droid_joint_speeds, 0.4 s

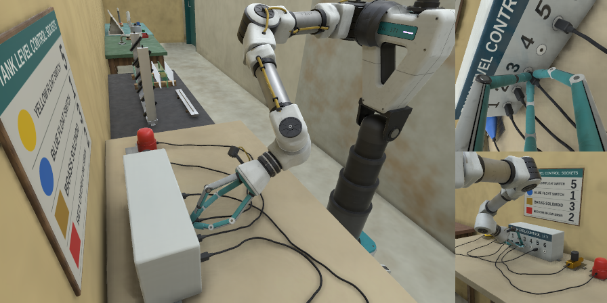R joints 93 -3 -119 84 -149 71 113, 688 135 57, 85 2 -52, -52 -1 -85, 7, tips 0 -6 198, 11 4 199, -10 4 200. Torso joints 387. Base. Camera 793 578 535, -32 -78 -53, -93 36 3

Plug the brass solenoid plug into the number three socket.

[0.00, 0.00, 0.00, -0.02, 0.00, -0.01, -0.01, 1.00, 0.000, 0.000, 0.000, 0.000, 0.000, 0.000, 0.000, 0.000, 0.000, 0.000, 0.000, 0.000, 0.000]
